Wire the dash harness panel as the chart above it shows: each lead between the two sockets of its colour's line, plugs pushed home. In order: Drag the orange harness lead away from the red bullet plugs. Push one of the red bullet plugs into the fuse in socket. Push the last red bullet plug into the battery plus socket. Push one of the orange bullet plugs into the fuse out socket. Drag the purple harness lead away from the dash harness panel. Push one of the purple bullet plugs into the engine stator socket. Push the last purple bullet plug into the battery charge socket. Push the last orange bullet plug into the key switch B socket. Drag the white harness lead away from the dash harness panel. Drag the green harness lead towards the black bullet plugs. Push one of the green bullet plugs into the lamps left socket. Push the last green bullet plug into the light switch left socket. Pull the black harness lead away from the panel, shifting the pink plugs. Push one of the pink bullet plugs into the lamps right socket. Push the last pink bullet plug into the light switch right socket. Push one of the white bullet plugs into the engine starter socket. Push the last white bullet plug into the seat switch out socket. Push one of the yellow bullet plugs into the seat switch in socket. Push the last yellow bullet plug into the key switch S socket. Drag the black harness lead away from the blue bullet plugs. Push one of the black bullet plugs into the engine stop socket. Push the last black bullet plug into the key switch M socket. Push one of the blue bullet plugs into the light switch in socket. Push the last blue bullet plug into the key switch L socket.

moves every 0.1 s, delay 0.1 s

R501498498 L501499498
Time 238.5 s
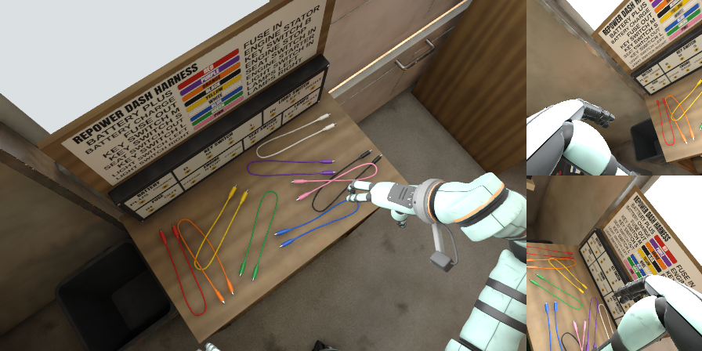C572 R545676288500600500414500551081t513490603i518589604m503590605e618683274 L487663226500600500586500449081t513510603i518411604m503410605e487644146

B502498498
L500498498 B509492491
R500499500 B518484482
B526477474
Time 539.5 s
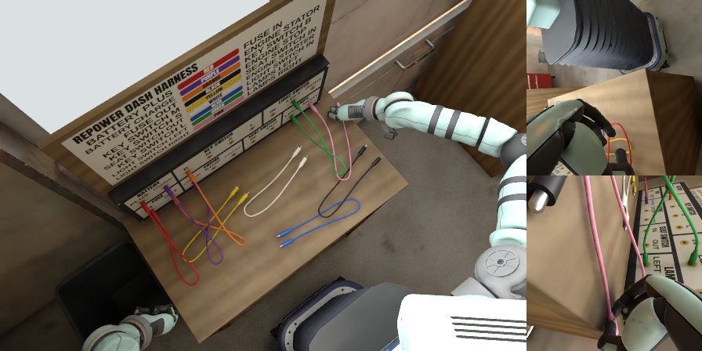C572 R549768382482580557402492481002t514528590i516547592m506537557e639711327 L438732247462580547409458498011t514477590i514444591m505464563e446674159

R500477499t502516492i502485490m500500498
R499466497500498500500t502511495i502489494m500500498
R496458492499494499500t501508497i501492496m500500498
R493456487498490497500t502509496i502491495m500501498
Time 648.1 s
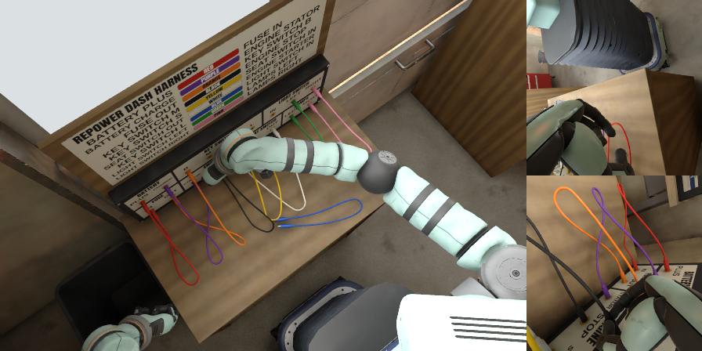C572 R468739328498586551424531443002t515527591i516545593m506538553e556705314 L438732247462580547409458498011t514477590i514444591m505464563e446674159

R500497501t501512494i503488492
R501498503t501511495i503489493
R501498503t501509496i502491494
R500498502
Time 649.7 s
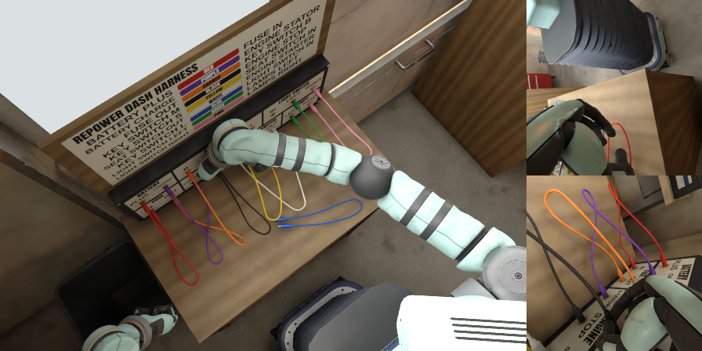C572 R466738330501589546424530443002t515527591i516545592m506538553e552701310 L438732247462580547409458498011t514477590i514444591m505464563e446674159

R501498505
R501498506
R500498507
R500498507
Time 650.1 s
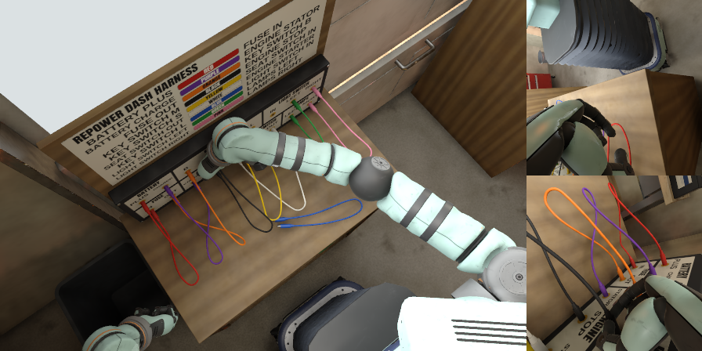C572 R466738331501589546424530443001t515527590i516545592m506538553e552700310 L438732247462580547409458498011t514477590i514444591m505464563e446674159

R500498507
R499498507
R500498506
hold
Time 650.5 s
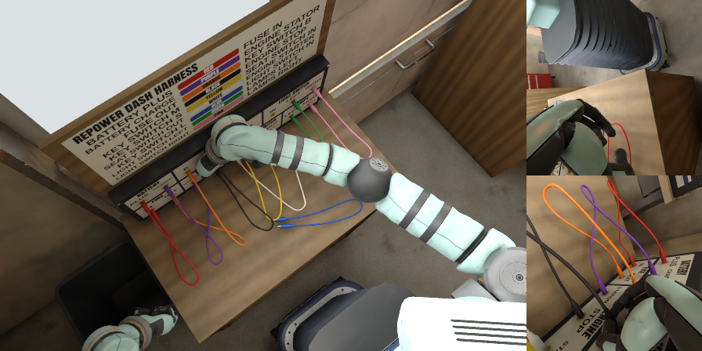C572 R465738332501589546424530443001t516528590i516545592m506538553e550699308 L438732247462580547409458498011t514477590i514444591m505464563e446674159

hold
hold
R503497503t500509496i502490494 L503499502500498500500t499506500i499494500
R504497500t499500500i500499500 L507499504499496499500t499511501i499488500
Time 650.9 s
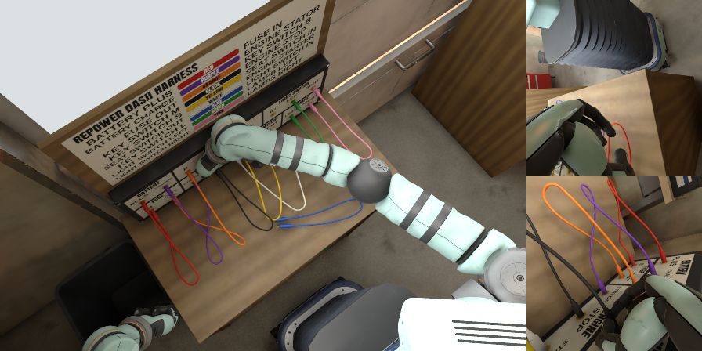C572 R465738332501589546424530443001t516528590i516545593m506538553e550699308 L438732247462580547409458498011t514477590i514444591m505464563e446674159

R504498500t500499500i500501500 L513499507499493498500t498515503i498484503
R504497500t500498500i500501500 L520500509499490496500t499515508i499483510
R504495498t500498500i500502500 L526502512498486495500t500515512i500487513
R505491494t500497500i500502499 L531504515498483495500t501512511
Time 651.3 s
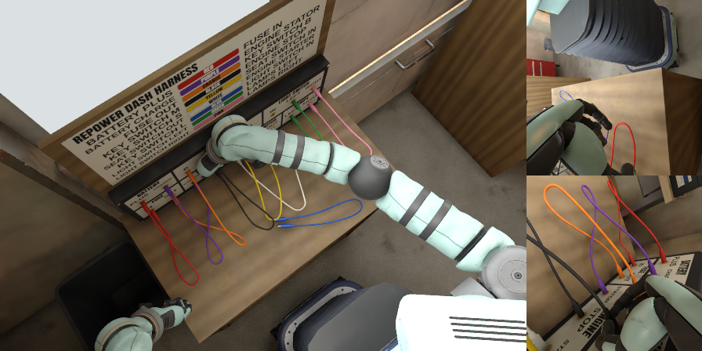C572 R466738332501589546424531443004t516527590i515548593m506538553e552700310 L444733251460582540408462487037t513493596i512425598m505464563e445675161

R508484490t499494500i499509498m500499504 L533504517499482494500t501506506
R514480488500499500500t499496500m500499506 L533504516500483494500t500501502i500498501
R527481494501498499500t499499500i499506499m500498506 L532504516500483495500t499500500
R540485502502497498500i500501500m500500505 L532504516500484495500t499501500
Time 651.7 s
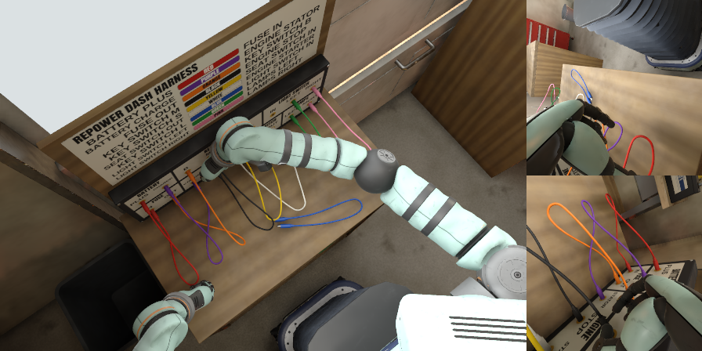C572 R470731328500588547424531442012t515522590i514556592m506536557e555700313 L457736257458586527412469463048t514502605i513419605m505464563e442679168

R549491512503496498500m500500504 L532504516501484495500
R553496520503496498500 L531504515501484496500
R555498522502496498500t499500500 L530503515501485497500
R555498522502495498500 L530504514501485497500
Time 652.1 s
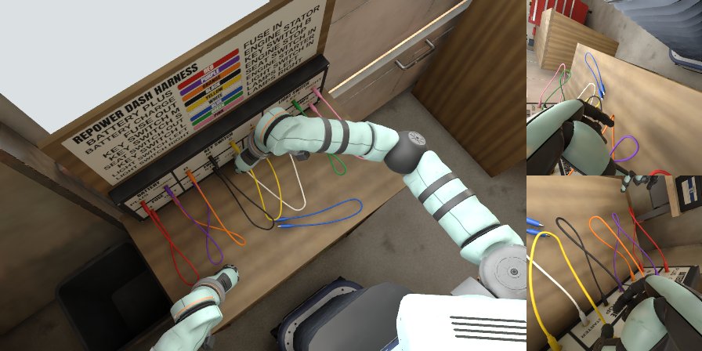C572 R491728334499586551428535440011t515523590i515556592m506536562e572705325 L471738264458589517422474443050t513503605i513418605m505464563e439685178

R555498523503495497500 L530504514502485497500
R556498523503496497500 L530504514503485497500
R556498523503496498500 L530504514502484498500
R556499523503495498500 L530504515502484498500
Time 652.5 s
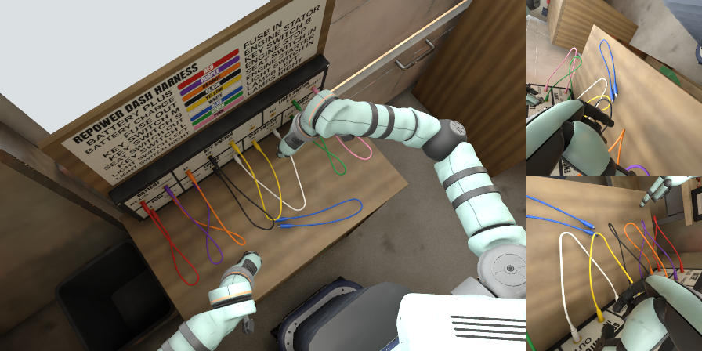C572 R514728344497583556433540437011t514523590i515556592m506536562e594707333 L483741271458590510436479426050t513503605i513418605m505464563e438691193

R556499523503495498500e547502501 L531504515503484499500
R555498523503496498500e546502498 L531504514503483500500
R556498522503496498500e546499495 L531504514502483500500
R555498522504496498500e545498492 L530504514502483500500
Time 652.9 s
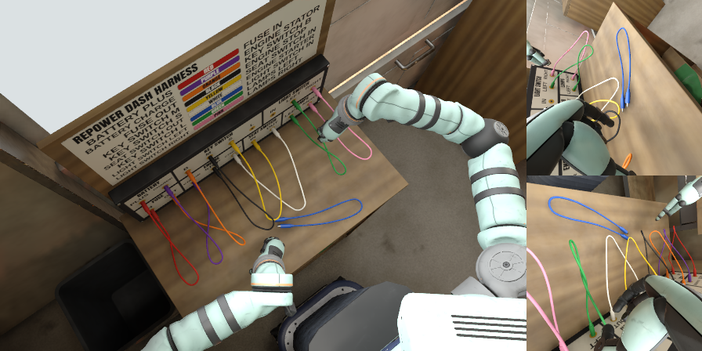C572 R535728353494581559438544435011t514523590i515556592m506536562e616707333 L495743276458591504454482413050t513503605i513418605m505464563e441696214

R553498522504496498500e541497490 L530504514503482501500
R549498520503496498500e537497489 L531505514502481502500
R542498516502496498500 L531504515502481502500
R532498512502498499500 L531504515502480503500
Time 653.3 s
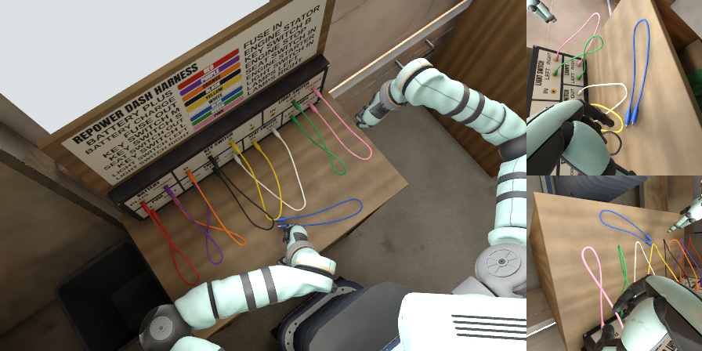C572 R558727363492577563443548433011t514523590i515556592m506536562e636706329 L508746283456590494480484403050t513503605i513418605m505464563e453695236

R521497507501499499500 L531506514500479504500
R513497503 L529508513500479504500
R506498501 L522514510500483504500
L515518506500488503500
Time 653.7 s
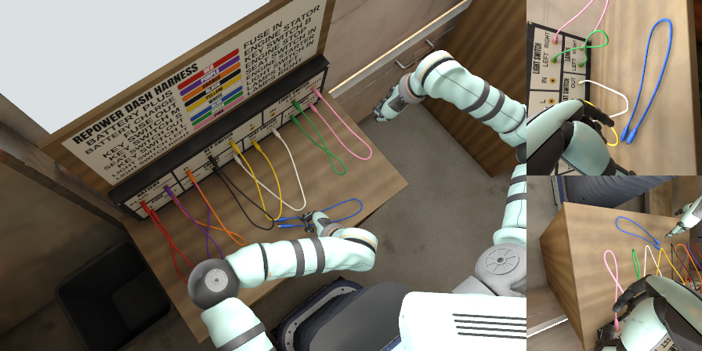C572 R569727368491577563446550432011t514523590i515556592m506536562e643704326 L523750290454586479515484402050t513503605i513418605m505464563e474688256

L508515502500494501500
R499498498501500500500 L502511499500498500500e504514501
L500505499e499511499
hold
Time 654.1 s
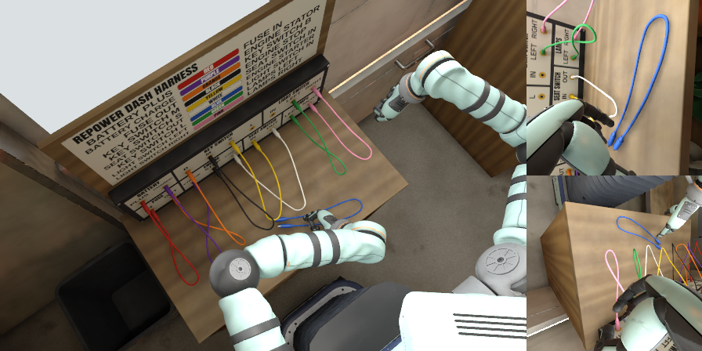C572 R569727368491576564446550433011t514523590i515556592m506536562e644704326 L526757292454585474524484404050t513503605i513418605m505464563e483691260

hold
hold
L500499498
hold
R499498498
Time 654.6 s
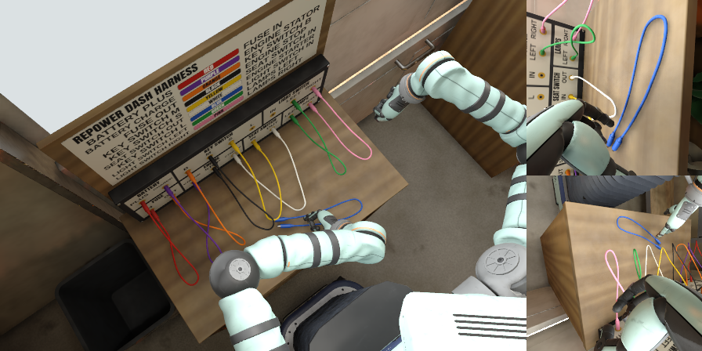C572 R569727368491576564446550433011t514523590i515556592m506536562e644704326 L526757292455585474524484404050t513503605i513418605m505464563e483691260

R498498497
hold
hold
hold
L499503498
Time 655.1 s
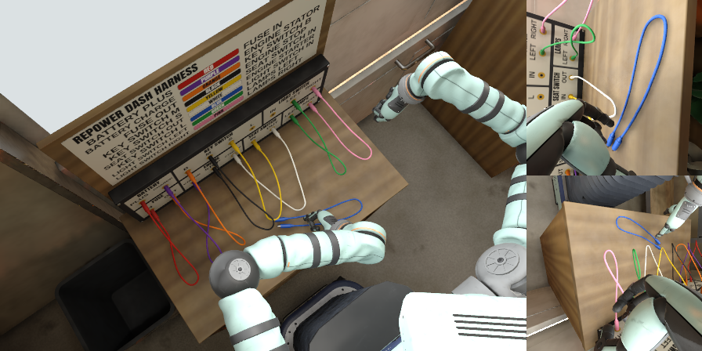C572 R569727367491576564446550433011t514523590i515556592m506536562e643704326 L526757292455585475524484404050t513503605i513418605m505464563e483692260

L499508497
L499511498501499499500
L500512498
L500510498500500500500
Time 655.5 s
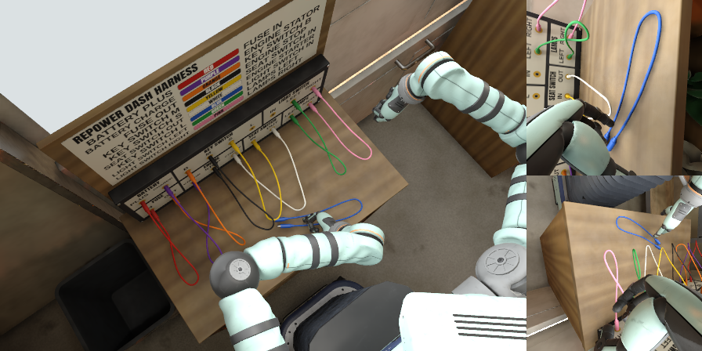C572 R569727367491576564446550433011t514523590i515556592m506536562e643704326 L526760291455585475524484404050t513503605i513418605m505464563e483694260

L500506497
L502503492
L503500486
L504500482i501503501
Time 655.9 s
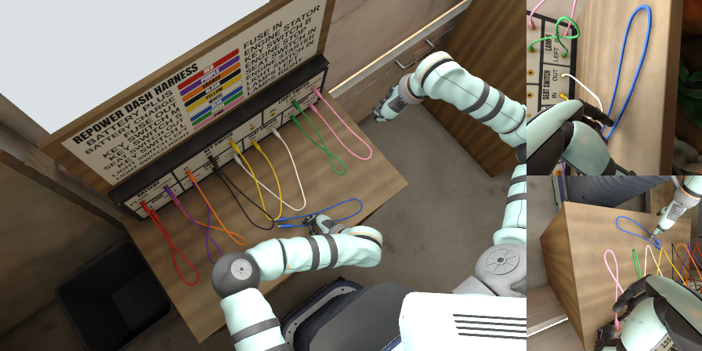C572 R569727367491576564446550433011t514523590i515556592m506536562e643704326 L526764290455586475524485404051t513503605i512416604m505464563e484696260

L504499481
L504499482i502504502
L503499486i502505502e501501501
L501497493
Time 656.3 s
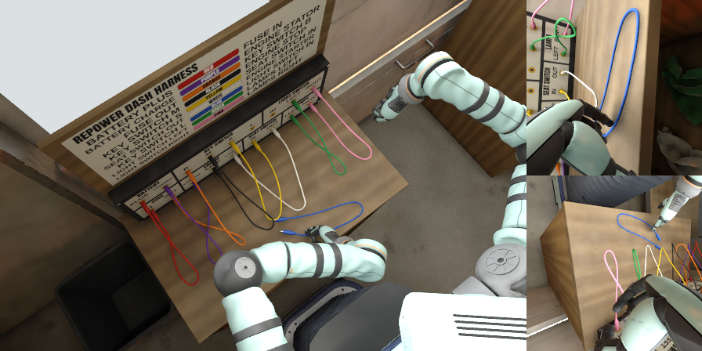C572 R569727367491576564446550433011t514523590i515556592m506536562e643704326 L528764283455586475524485404051t513503605i512416605m505464563e485694261

L500494499i502505501
L499487503
L499483505i500499499
L501488516
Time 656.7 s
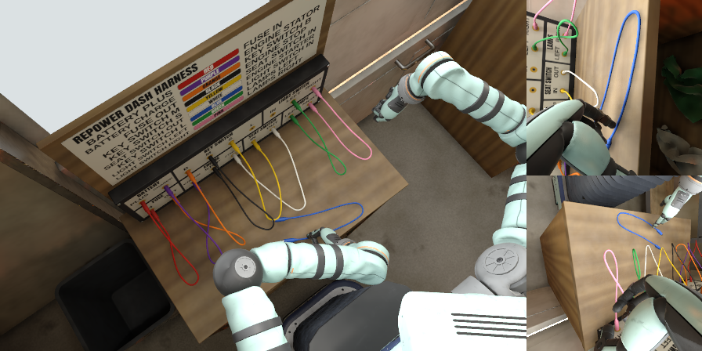C572 R569727367491576564446550433011t514523590i515556592m506536562e643704326 L528761282455586475524484404048t513503605i514421606m505464563e485692261

L503495529
L504499534i499498500e507518501
L504502532
L503507519
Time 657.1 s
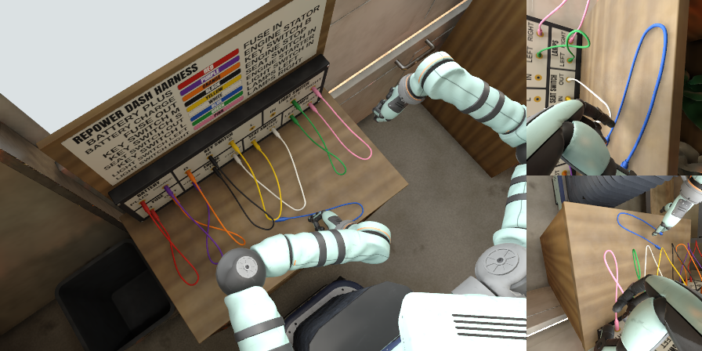C572 R569727367491576564446550433011t514523590i515556592m506536562e643704326 L529759294455585474525484405049t513503605i513419605m505464563e487694261

L501512505
L500510499
L500507497
L501503494
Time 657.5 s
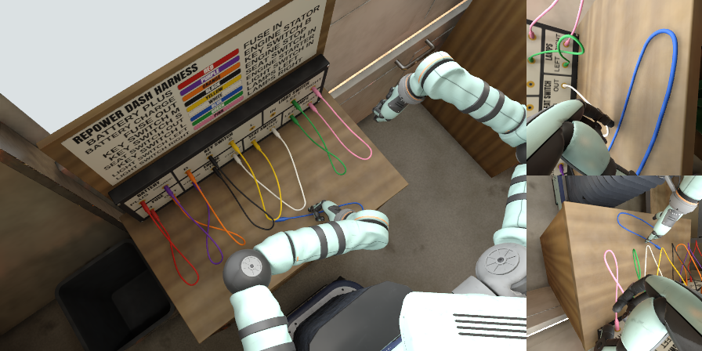C572 R569727367491576564446550433011t514523590i515556592m506536562e643704326 L530763299455585474525484404050t513503605i513418606m505464563e489699261

L502500490
L503500486i502502500
L503500485i502503500
L503499486i502504501
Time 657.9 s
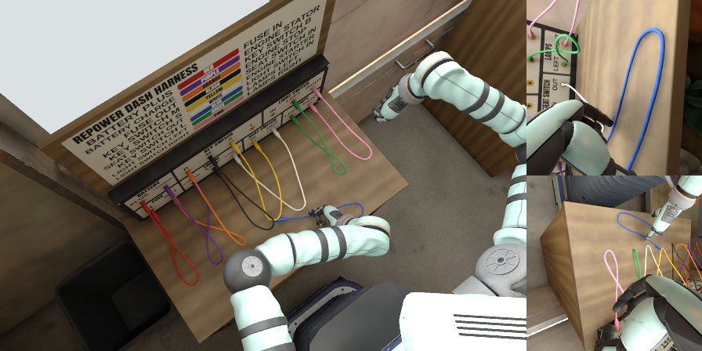C572 R569727367491576564446550433011t514523590i515556592m506536562e643704326 L531764296455586475524485404051t513503605i511415605m505464563e489699261

L503499489i502505501
L501497495i502505501
L499493500i502505501
L498485502
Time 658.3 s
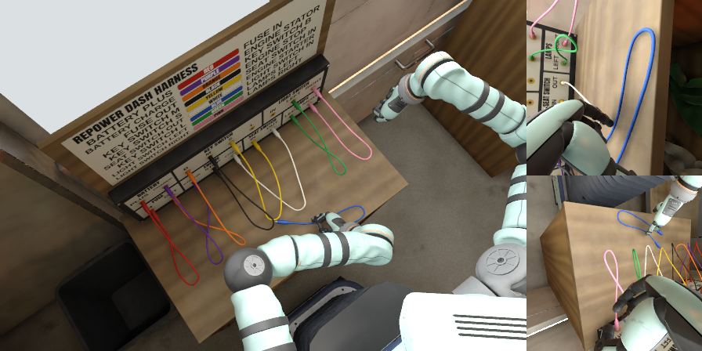C572 R569727367491576564446550433011t514523590i515556592m506536562e643704326 L532764292455586475524485404049t513503605i513419605m505464563e489697262

L499478503i499499500e497489500
L500484501i499498500
L500493499i499498500
hold
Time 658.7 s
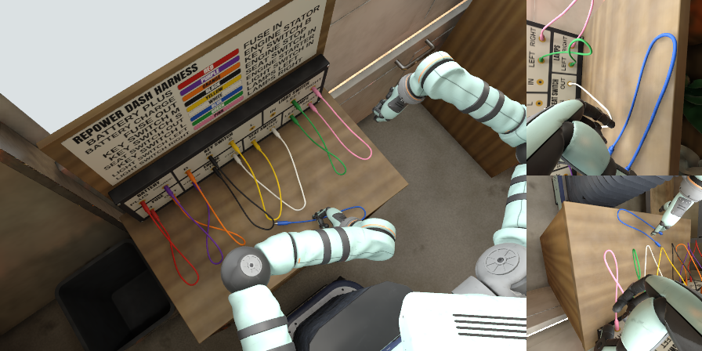C572 R569727367491576564446550433011t514523590i515556592m506536562e643704326 L532757293455586475524484404049t513503605i513420605m505464563e488693262

hold
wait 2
L499499498
hold
L499499498
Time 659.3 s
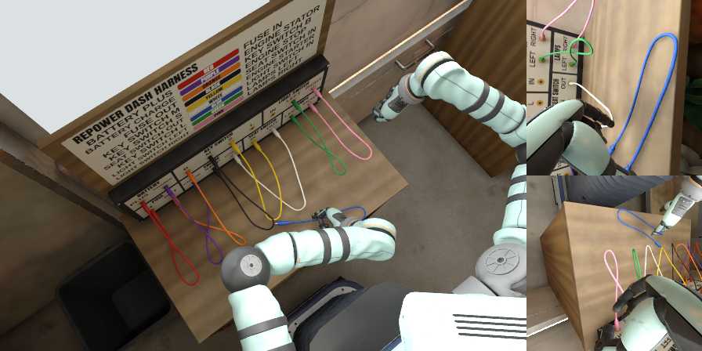C572 R569727367491576564446550433011t514523590i515556592m506536562e643704326 L531757293455586474524484404050t513503605i513419605m505464563e488693262

hold
hold
L498499499t500499499i500502498
L495499500501501501500t500495495i500508490
L491500501502503502500t500489488i500511486
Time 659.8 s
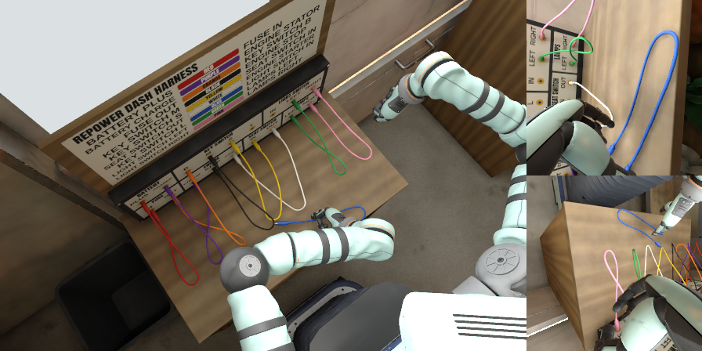C572 R569727367491576564446550433011t514523590i515556592m506536562e643704326 L531757293455586474524484404049t513503604i513420605m505464563e488693262

L487501502502504503500t500489487i500510488
L482501503503505504500t500490490i501509494
L478502505504505504500t500491495i501510498
L477503505504505504500t501490498i501511500
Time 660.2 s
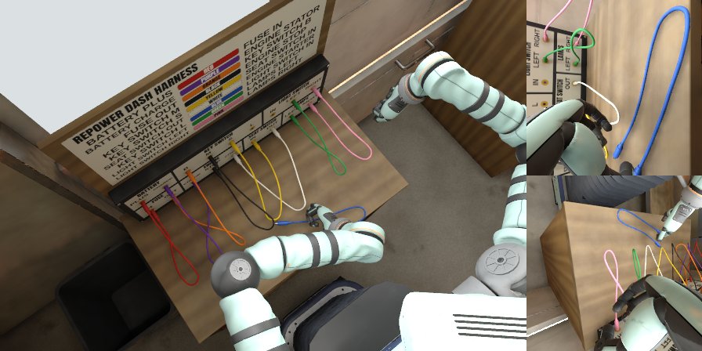C572 R569727367491576564446550433011t514523590i515556592m506536562e643704326 L524758295449584481518489402028t513489591i513435592m505464563e483694260

L477502505504506504500t501489499i500505500
L479502505504506504500t501492500i500504500e482511489
L481502504504505504500t499502500i500501499m500500499
L483501503504504504500t499506500i500502500
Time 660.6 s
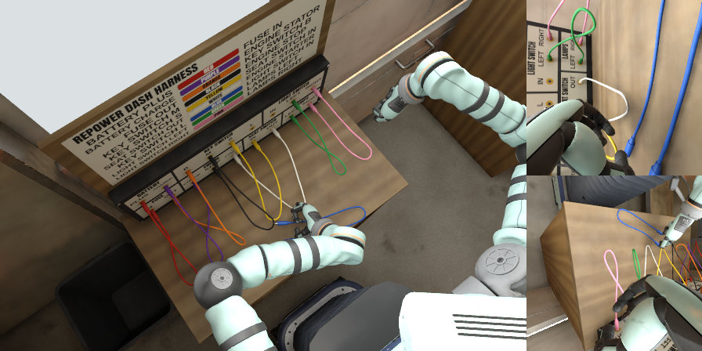C572 R569727367491576564446550433011t514523590i515556592m506536562e643704326 L514760298443582490511496401013t514478590i514442592m505464563e475698256

L487500502503503503500t501500500
L492500501502502501500t501497500
L495500500m500500501
L497499499501501501500
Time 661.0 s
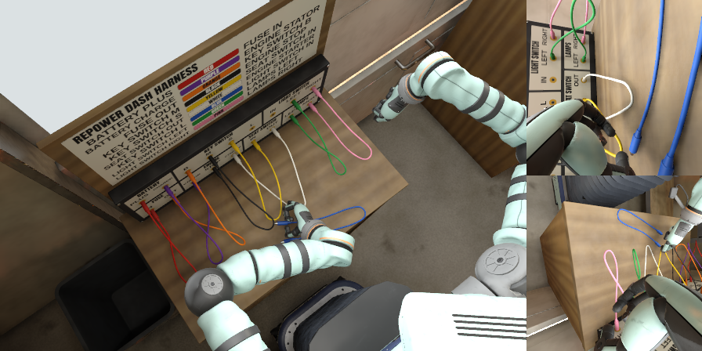C572 R569727367491576564446550433011t514523590i515556592m506536562e644704326 L509761300440580496507500400014t514480591i514444592m505464562e471699253

Lt500499499i501504499m500500499
L500498499500500500500t500499500i500501500m500499500
Li500502500m500499500
L501499499t500499500i499498500m500500501
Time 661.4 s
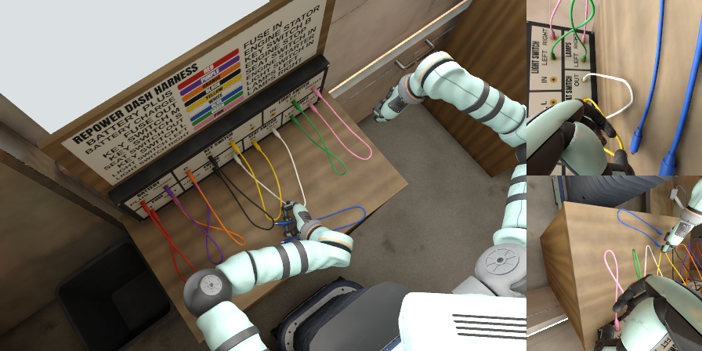C572 R569727367491576564446550433011t514523590i515556592m506536562e644704326 L508761300440580497506500400011t514478590i515446591m505463562e471699252

L501503499502500500500t500499500i500499500
L500507499504500500500
L500510498503500500500
L500512498
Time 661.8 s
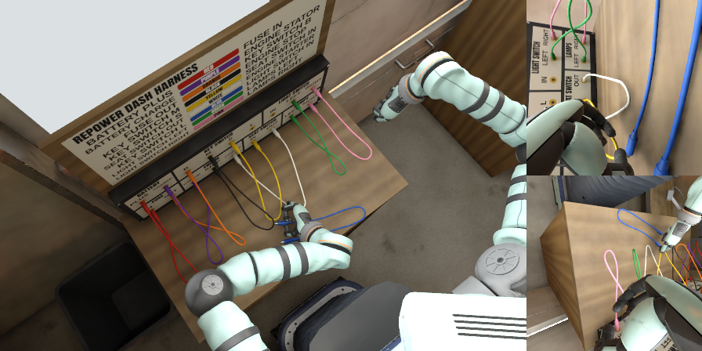C572 R569727367491576564446550433011t514523590i515556592m506536562e644704326 L509763300440580499506503400010t514477590i515445591m505463563e471701252

L500509499501500500500
L500506499
L500504498
L500502498
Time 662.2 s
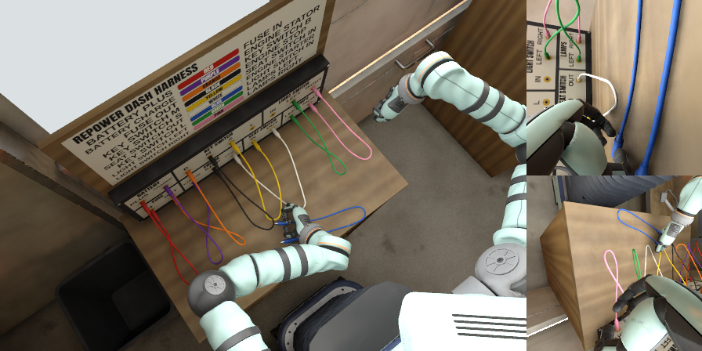C572 R569727367491576564446550433011t514523590i515556592m506536562e644704326 L509767300440580500506504400010t514477590i515445591m505463563e472704252

L500501499
Lt501501501
hold
Lt502501501
Lt502498501i500502500
L499500498t501496501i500504501
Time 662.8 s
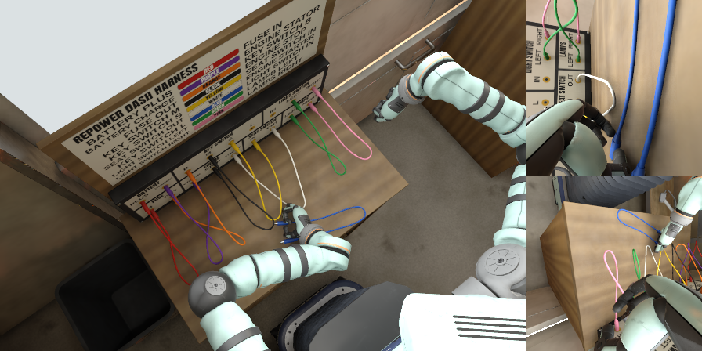C572 R569727367491576564446550433011t514523590i515556592m506536562e643704326 L509768300440580500506504400010t513476590i515445591m505463563e472705252

L498500498
L498501499501500500500i500505500
L499501499502500500500t501498500i501505500
L499501498502500500500i500505500
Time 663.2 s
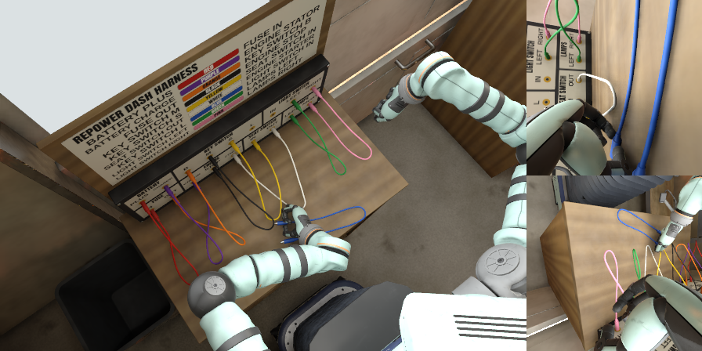C572 R569727367491576564446550433011t514523590i515556592m506536562e643704326 L509768301440580501506506400005t513473590i515448592m505463563e471705252

L499501498502500500500t501503500i500505500
L499501498502500500500i501505500
L499501497502500500500t501500500i500502499
Lt502496499i501503498m500500498
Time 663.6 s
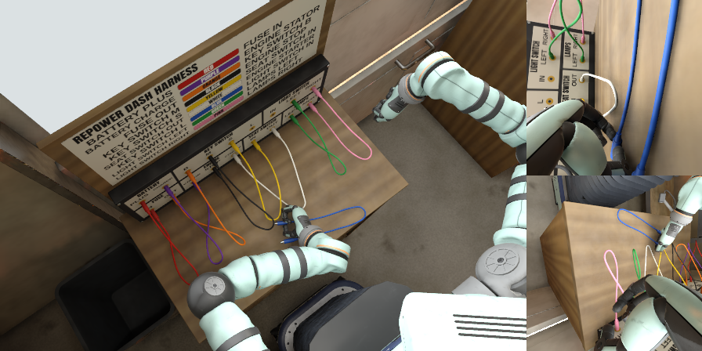C572 R569727367491576564446550433011t514523590i515556592m506536562e643704326 L508768301440580504506509401004t514474590i515452592m505463563e471705251

Lt501493498i501505497m500500497
L500501498t502494498
Lt502494498i501506497m500500497
Lm500500497
hold
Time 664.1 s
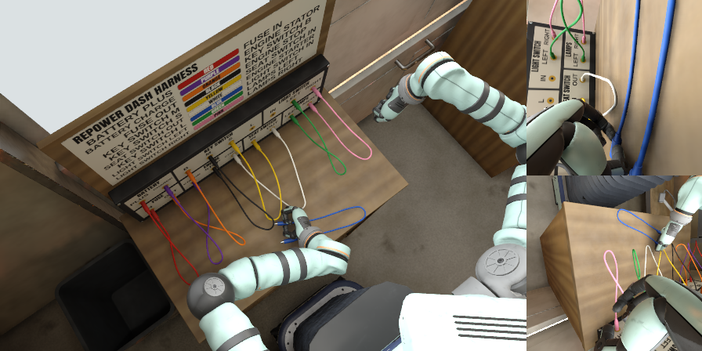C572 R569727367491576564446550433011t514523590i515556592m506536562e643704326 L508768300440580504506510401002t514472589i516452591m505463560e471706251

L500500499t502492497i502508496m500500497
L502497499t503487494i503512493
L505492499499501499500t503484492i503515491m500500497
L512487500497505497500t502485492i502514491
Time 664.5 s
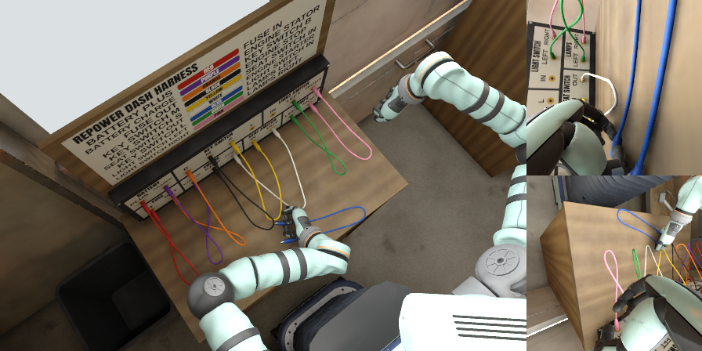C572 R569727367491576564446550433011t514523590i515556592m506536562e643704326 L509768300440580504506509401002t514472590i516453591m506463556e471705251

L518484501494509495500t501489495i502510494m500500498
L523484503490513493500t501492496i501507496m500499498
L526485506487516491500
L521483512488517493500t502491496i500509495
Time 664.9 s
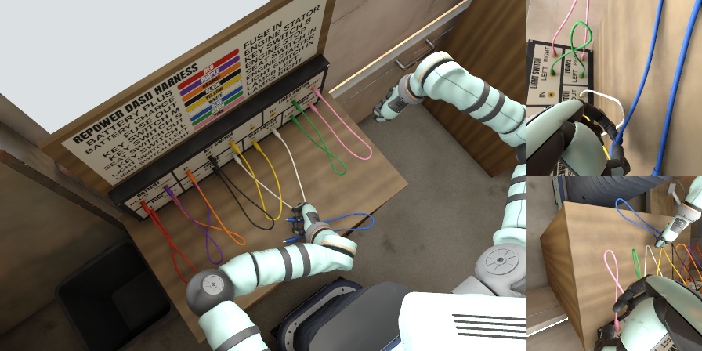C572 R569727367491576564446550433011t514523590i515556592m506536562e644704326 L515763301445583504496502400001t514471590i517453591m506463554e472701253

L514481517489517495500t502489495i502511494
L505479523492517497500t502487493i503512492
L498478528495516499500t502486492i503514491
L493479531498515499500t503484491i502515489
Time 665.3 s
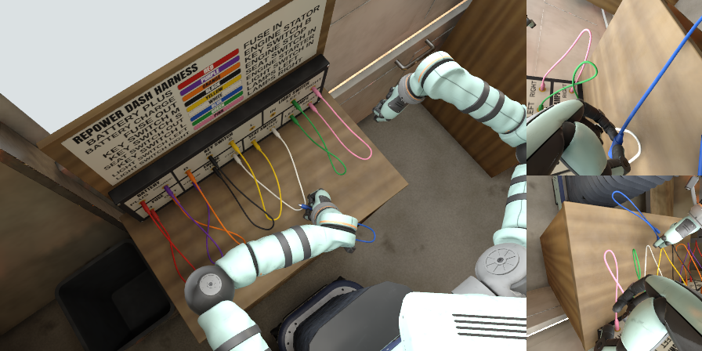C572 R569727367491576564446550433011t514523590i515556592m506536562e643704326 L523755309453588502468485407001t514471590i517453592m506462553e472695253

L491482532500514498500i503516489
L490485533501514497500
L490487532503514496500
L489488531505514496500
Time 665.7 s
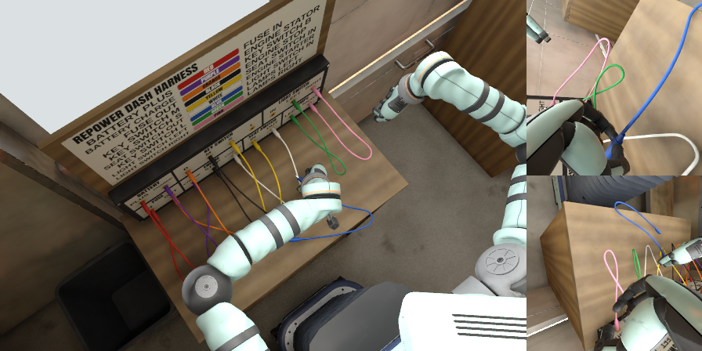C572 R569727367491576564446550433011t514523590i515556592m506536562e644704326 L521748322456589508450483415000t514471590i516453592m506462553e471693253

L489488531506515497500
L489488529508515499500
L488489528510514500500
L486490528510512500500
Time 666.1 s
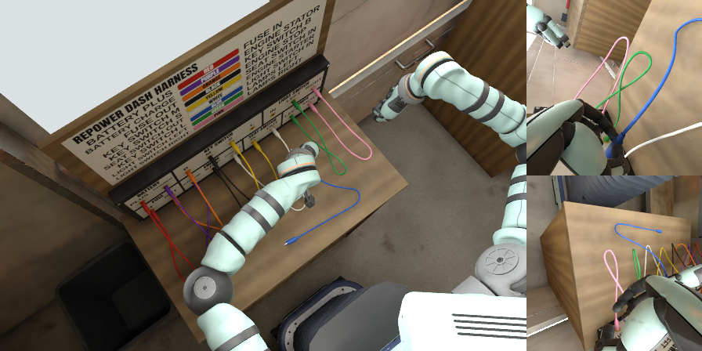C572 R569727367491576564446550433011t514523590i515556592m506536562e644704326 L516742339464590526430492429000t514471590i516454592m506462553e471696253

L485492527509510501500
L485495523506506501500
L487497518504503501500
L490498511
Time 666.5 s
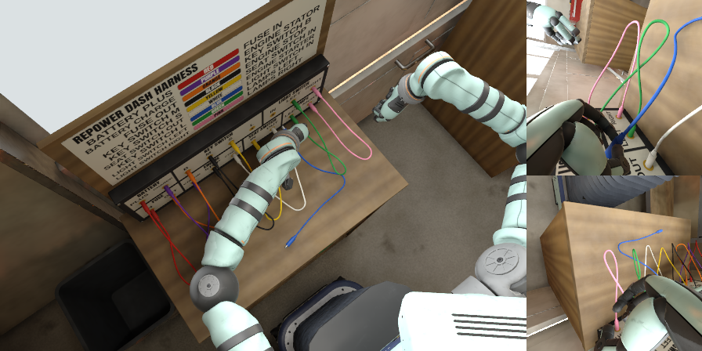C572 R569727367491576564446550433011t514523590i515556592m506536562e644704326 L510739352468586541420499440000t514471590i516454591m506462553e474698255

L493498506501500500500
Lt503486492i503513490
Lt502490495i501510494
L500499498t502493497i501507496
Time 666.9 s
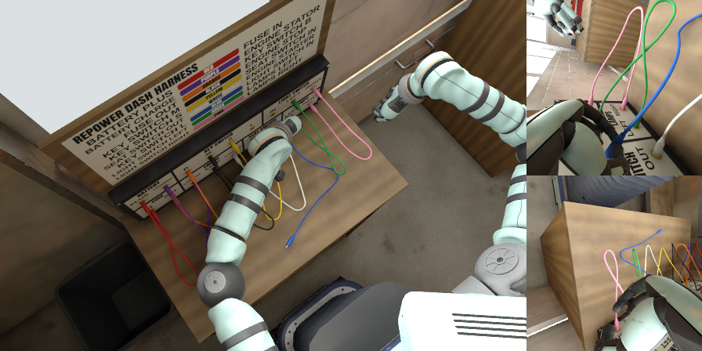C572 R569727367491576564446550433011t514523590i515556592m506536562e644704326 L507739356469585543419500441000t514471590i516454592m506462553e477699256

hold
hold
hold
hold
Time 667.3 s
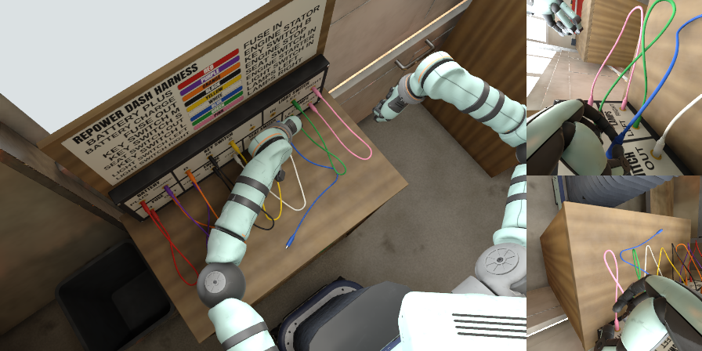C572 R569727367491576564446550433011t514523590i515556592m506536562e644704326 L507739356469585543419500441001t514471590i515453592m506462553e477699256

L499497500496499497500
L498496501492499494500
L499496502491499493500
L499496502491499494500t502492496i502508495
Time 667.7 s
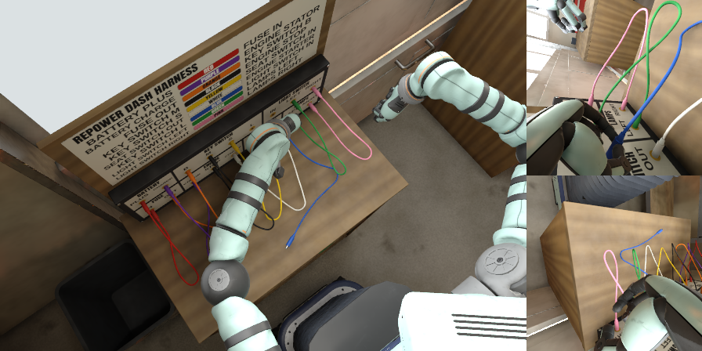C572 R569727367491576564446550433011t514523590i515556592m506536562e644704326 L507739357471587539420500440001t514471590i515453592m506462553e479698258

L499497501495500496500
L498498501t502490495i502509494
L497498501t501491496
L497498501t500493497i499507496
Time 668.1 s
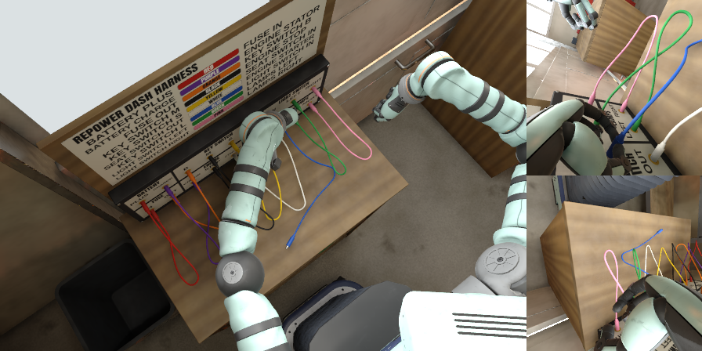C572 R569727367491576564446550433011t514523590i515556592m506536562e644704326 L507739358478593530420500440001t515471590i517453592m506462553e486697261

L498498501t501493497
L498498500
Lt502491496i501509494
L497499499500499500500t502490495i502511492
